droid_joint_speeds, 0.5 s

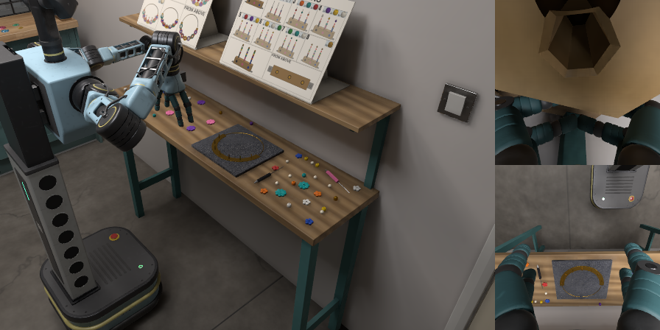R joints 65 110 -28 135 125 -109 -54, 251 -351 1071, 0 0 -100, 0 100 0, 112, tips 19 -66 131, 19 66 131, -19 66 131, -19 -66 131. L joints 62 30 -40 39 -140 71 113, 675 421 801, 33 15 -93, -41 91 0, 9, tips 19 12 108, 19 -13 108, -19 -6 107, -19 6 107. Torso joints 632. Base. Camera -363 -1364 1706, 55 60 -58, 74 -67 1

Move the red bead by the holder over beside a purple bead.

[0.00, 0.00, 0.00, 0.00, 0.00, 0.00, 0.00, 0.00, 0.000, 0.000, 0.000, 0.000, 0.000, 0.000, 0.000, 0.000, 0.000, 0.000, 0.000, 0.000, -0.13, 0.17, 0.02, 0.43, -0.02, 0.06, 0.18, 1.00, 0.000, 0.004, 0.003, 0.000, -0.006, 0.005, 0.000, -0.004, 0.005, 0.000, 0.005, 0.005, 0.000, 0.000, 0.000, 0.000]
